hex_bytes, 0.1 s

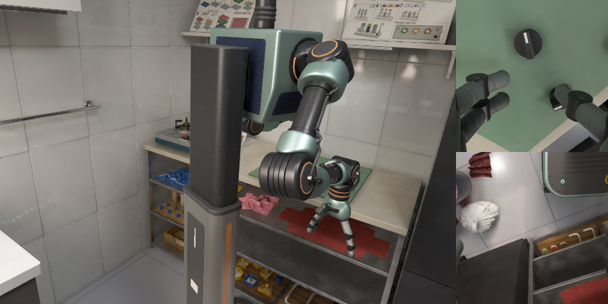R 346 579 840, 0 100 0, -58 0 82, 126, tips 0 -75 146, 12 74 147, -12 74 147. L 363 552 1491, -1 100 0, 6 0 -100, 42, tips 0 30 146, 12 -28 146, -12 -29 147. Base. Camera 1446, 2 34 94, 100 -5 0

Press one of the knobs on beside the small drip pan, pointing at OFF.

8008008008008008000008008008008008008008008008008477F38757FC7F9739AB4800800800800800800800800800800800800
